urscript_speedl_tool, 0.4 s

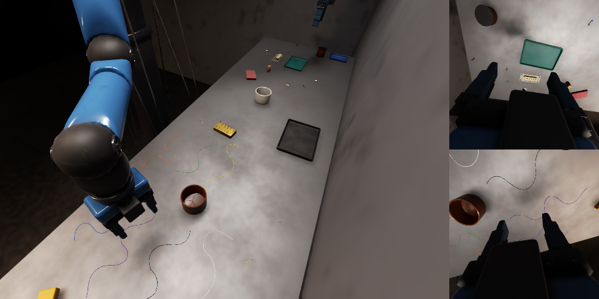R -173 438 182, 0 100 0, -67 1 -74, 65. L 495 338 1202, 0 100 0, -47 0 -88, 94. Base. Camera 1399, 3 75 66, 100 -4 0

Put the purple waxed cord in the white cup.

speedl(in_tool([-0.026, 0.158, 0.077, 0.00, 0.00, -0.68]), a=5) # right
rq_move(79) # right
speedl(in_tool([0.000, 0.000, 0.000, 0.00, 0.00, 0.00]), a=5) # left
rq_move(0) # left
set_base([0.000, 0.000, 0.000])
